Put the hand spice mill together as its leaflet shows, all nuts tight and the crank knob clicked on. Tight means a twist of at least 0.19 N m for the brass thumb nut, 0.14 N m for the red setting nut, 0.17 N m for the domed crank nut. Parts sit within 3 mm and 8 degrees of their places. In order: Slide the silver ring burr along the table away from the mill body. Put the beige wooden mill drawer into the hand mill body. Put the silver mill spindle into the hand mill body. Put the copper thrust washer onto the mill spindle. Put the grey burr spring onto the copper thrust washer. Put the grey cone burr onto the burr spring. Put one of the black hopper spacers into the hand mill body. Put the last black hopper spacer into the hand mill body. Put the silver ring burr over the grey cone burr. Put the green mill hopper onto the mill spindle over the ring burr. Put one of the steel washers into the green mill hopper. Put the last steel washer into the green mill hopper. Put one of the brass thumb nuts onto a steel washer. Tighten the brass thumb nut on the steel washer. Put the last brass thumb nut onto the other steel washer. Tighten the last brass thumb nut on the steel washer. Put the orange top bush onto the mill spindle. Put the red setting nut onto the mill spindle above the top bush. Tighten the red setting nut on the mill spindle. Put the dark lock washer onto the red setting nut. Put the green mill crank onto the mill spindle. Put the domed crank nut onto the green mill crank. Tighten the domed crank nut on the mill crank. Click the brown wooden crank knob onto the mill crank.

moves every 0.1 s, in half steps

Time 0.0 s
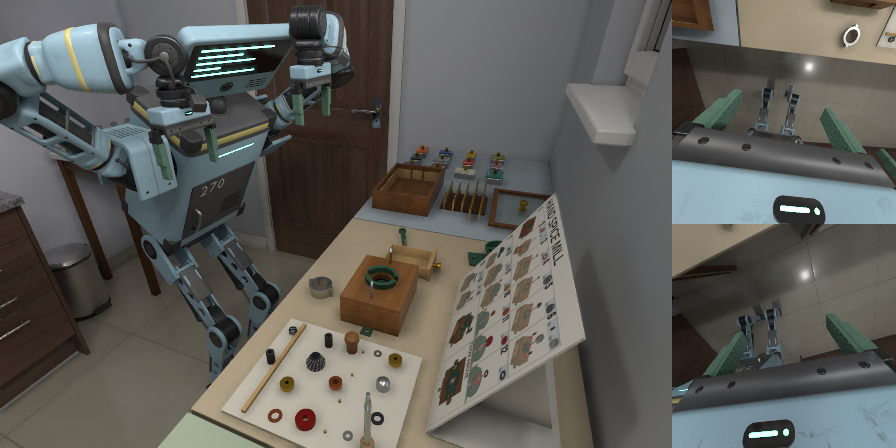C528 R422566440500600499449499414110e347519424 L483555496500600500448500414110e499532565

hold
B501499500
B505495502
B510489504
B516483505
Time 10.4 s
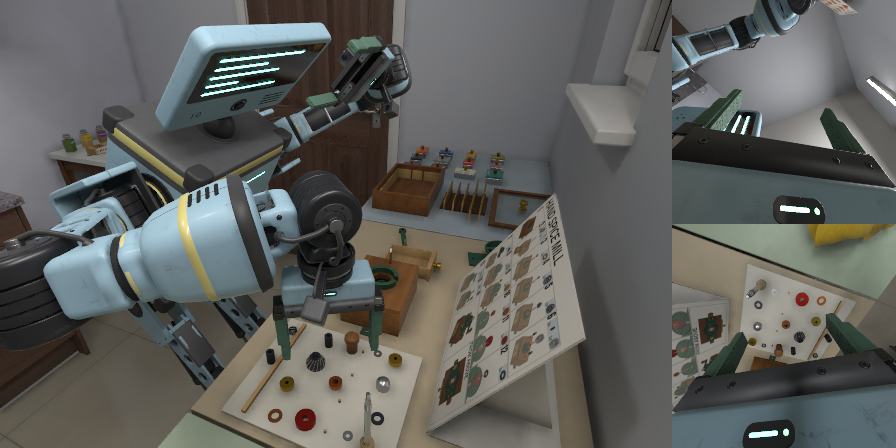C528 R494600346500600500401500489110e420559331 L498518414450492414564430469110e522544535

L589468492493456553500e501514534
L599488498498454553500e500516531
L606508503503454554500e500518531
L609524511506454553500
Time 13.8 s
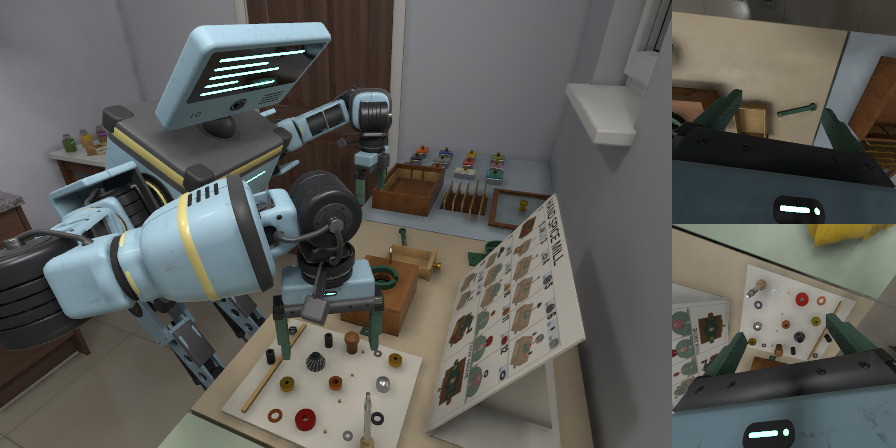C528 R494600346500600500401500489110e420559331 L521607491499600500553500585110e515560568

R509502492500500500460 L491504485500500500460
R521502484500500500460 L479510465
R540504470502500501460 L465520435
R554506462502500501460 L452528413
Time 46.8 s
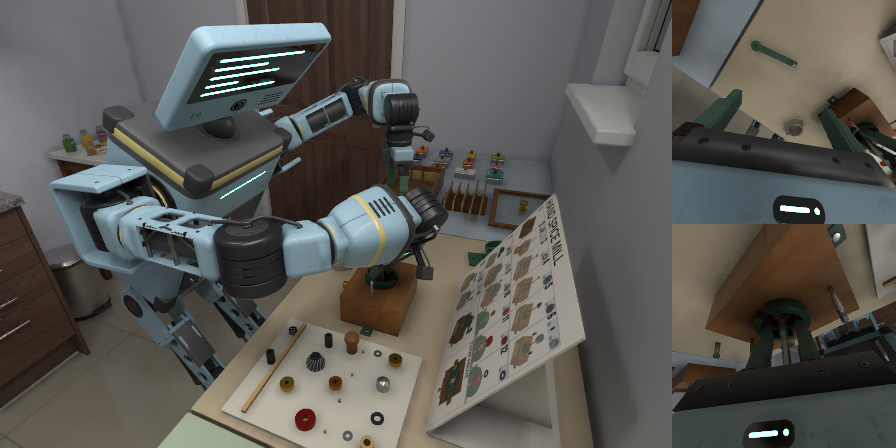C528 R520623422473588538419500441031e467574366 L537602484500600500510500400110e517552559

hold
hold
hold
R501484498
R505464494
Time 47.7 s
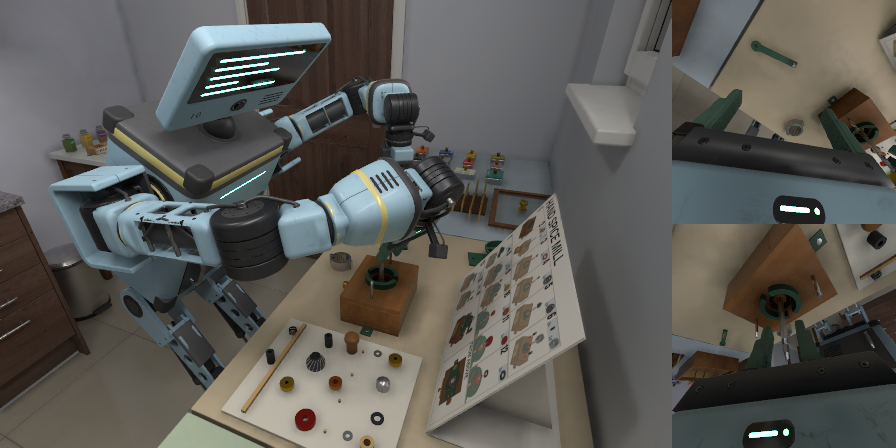C528 R523607415473588538420501440031e467567368 L537602484500600500510500401110e517552559

R461488471500486500500
R429518473499478502500
R406536470499474502500
R397540468500472500500
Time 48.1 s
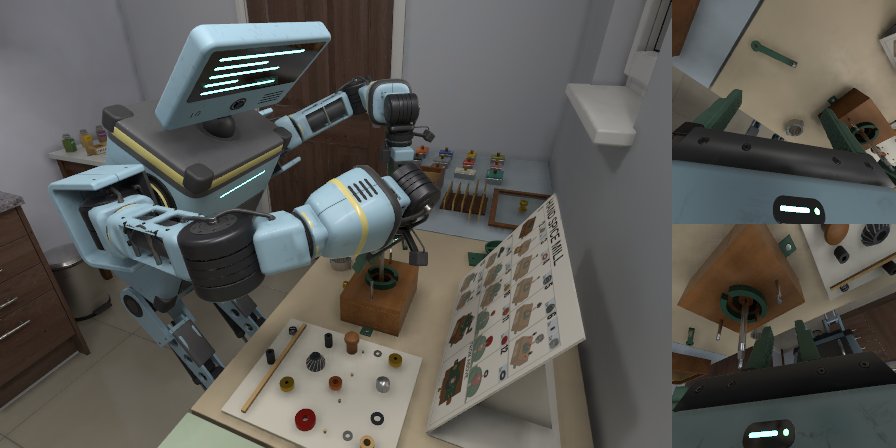C528 R508611409467589532430500428031e460567357 L537602484500600499510499400110e517551559

R394542468502472501500e443516433
R392542469502470501500
R393542470500470500500
R394542468500470500500
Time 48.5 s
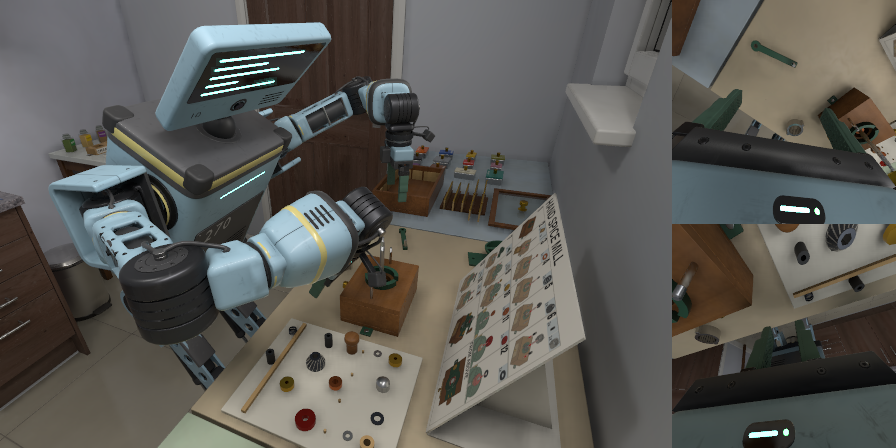C528 R485620403461589525447500415031e448571343 L537602484500600499510499401110e517552559

R405542472500474503500
R421542477500478503500
R452542487500486500500e471512482
R479536494500494500500e488512493
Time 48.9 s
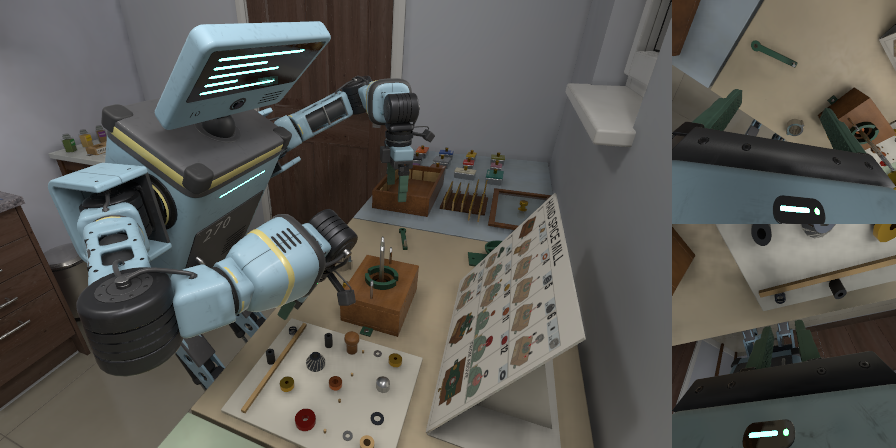C528 R471628398458589519459500409031e438575336 L537601484500600499510499401110e517551559

R496522499e498508499
hold
hold
hold
hold
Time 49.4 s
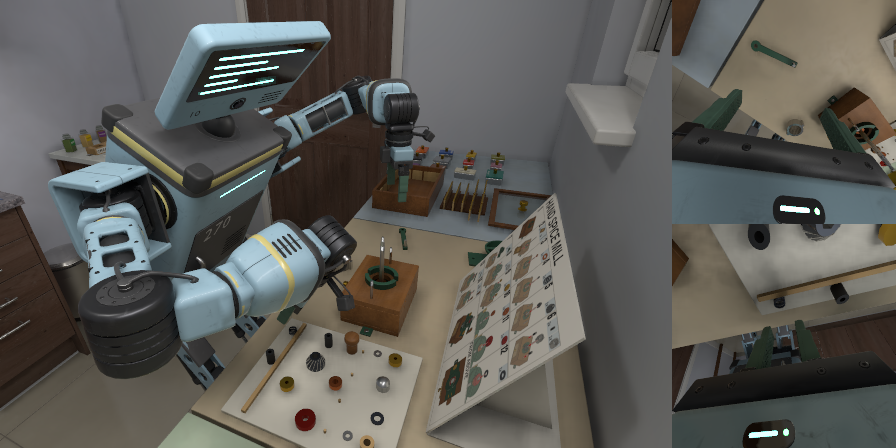C528 R471630398457588519459500409031e438576336 L537602484500600500510500401110e517551559

hold
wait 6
R501512498
R504524498
R504538498
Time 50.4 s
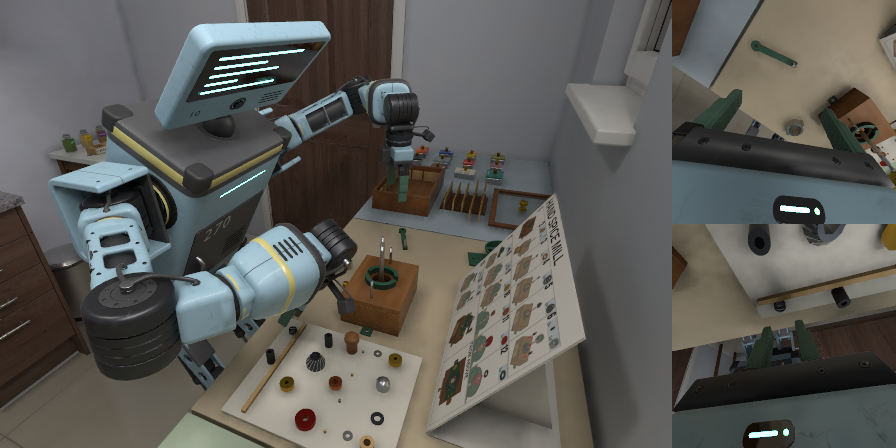C528 R471633398457588519459500409031e438578336 L537602484500600500510500401110e517551559

R503542500
R500536500
R500522500
R500510500
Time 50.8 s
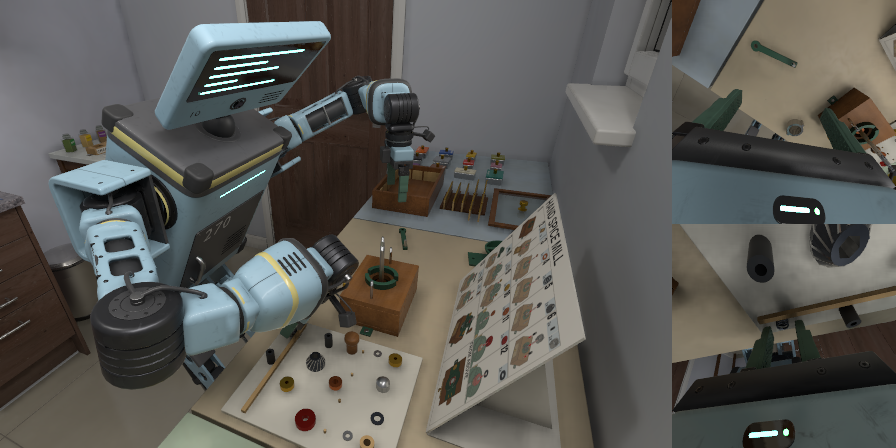C528 R472640398457588519459500409031e439582337 L537602484500600500510500400110e517551559

R500504500
hold
R500500500500500500469
hold
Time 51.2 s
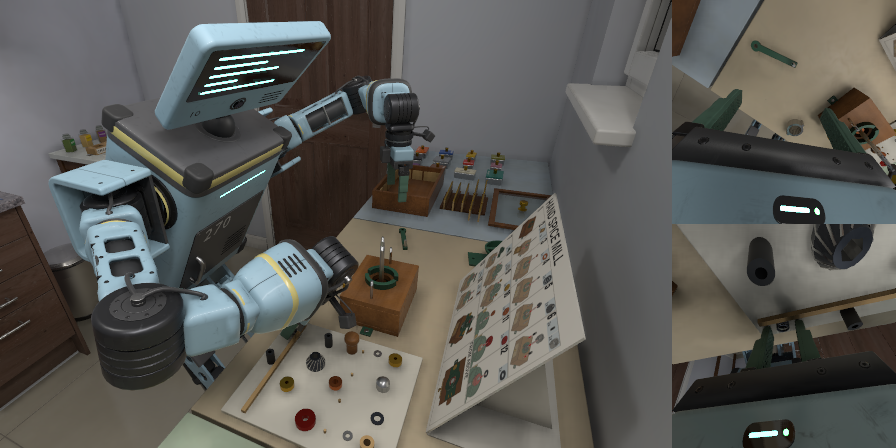C528 R472640398457588519459500409031e439582337 L537602484500600500510500401110e517551559

hold
hold
hold
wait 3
R503486500
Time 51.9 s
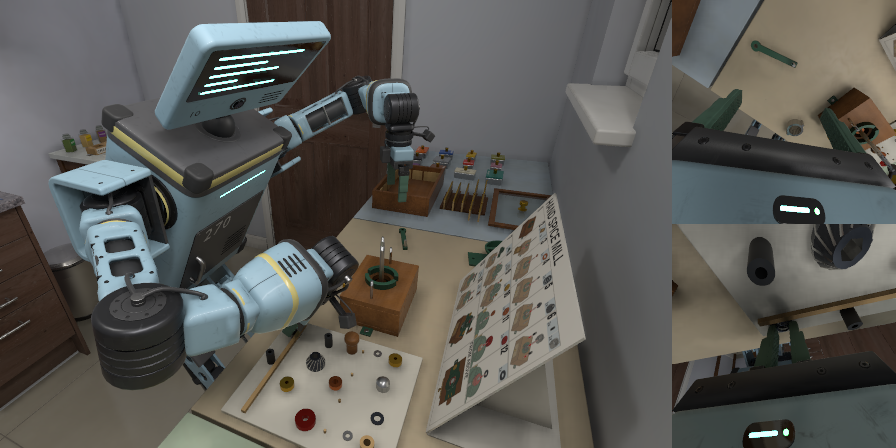C528 R472640398457588519459500409016e439582337 L537602484500600500510500401110e517551559

R510468503500502500500
R537450512500510500500
R563440518500518500500
R579434523500522500500e544466531
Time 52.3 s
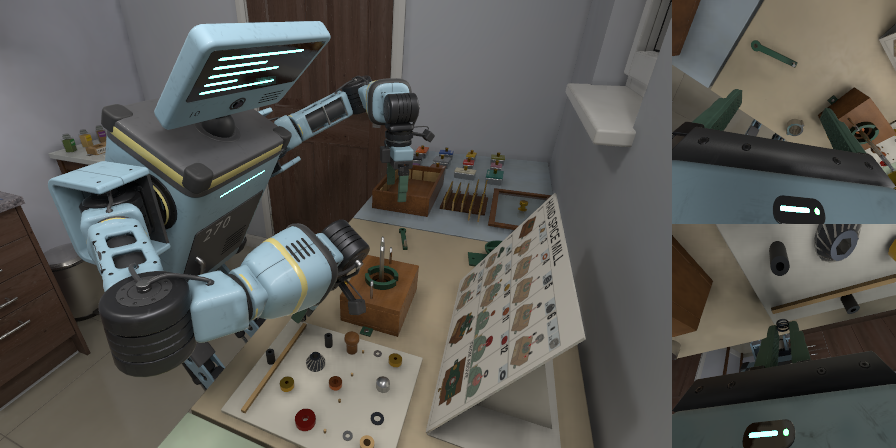C528 R479631400459588522453500412016e443578339 L537602484500600500510500401110e517551559

R584432524500522500500e547460538
R586432524500524500500
R586430524500524500500
R584436524500524500500
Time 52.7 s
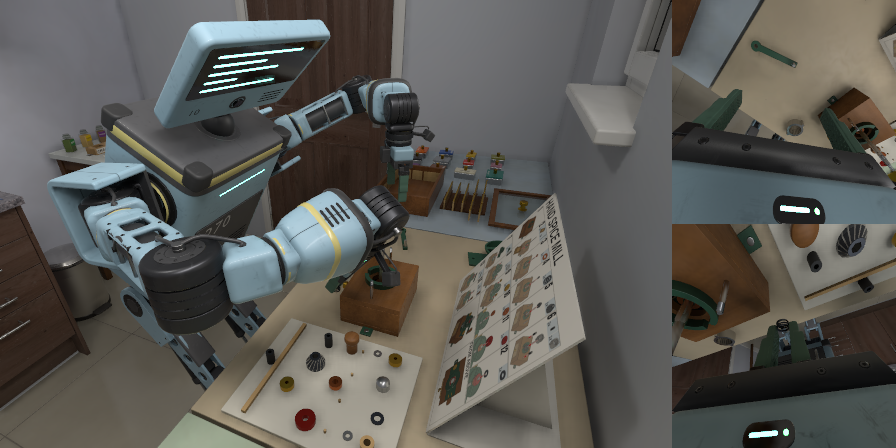C528 R497616405463588529438500421016e453570348 L537602484500600500510500401110e517551559

R588432525500524500500
R588432525500524500500
R586432524500524500500
R578438522498522499500
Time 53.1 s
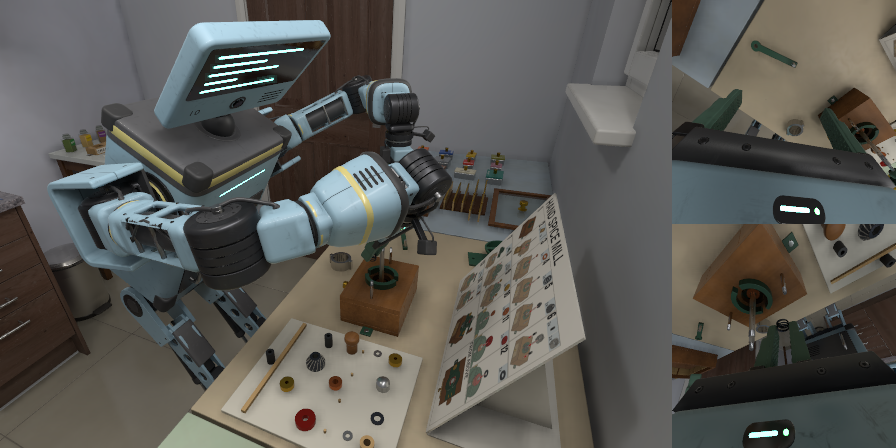C528 R516601410468588536425500434016e463564362 L537602484500600500510500401110e517551559

R567450519498518499500
R546470514500512497500
R525490507501506498500
R510500500500504500500
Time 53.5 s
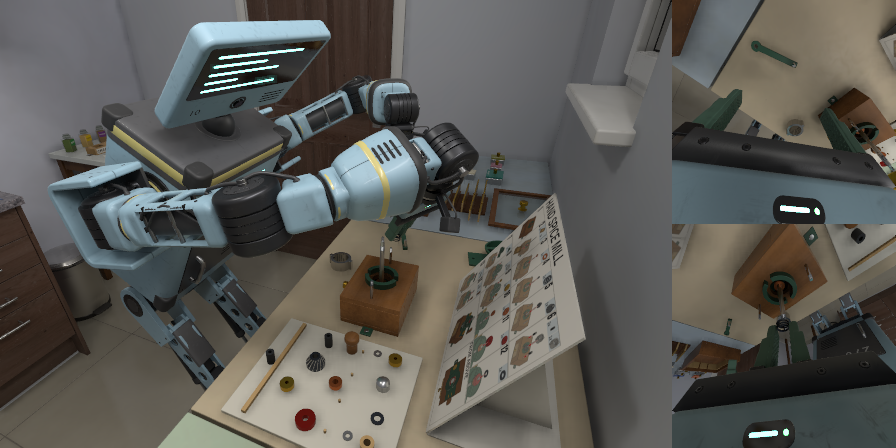C528 R526594413472588538419500441016e469560373 L537602484500600500510500401110e517551559

hold
hold
hold
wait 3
R495500506
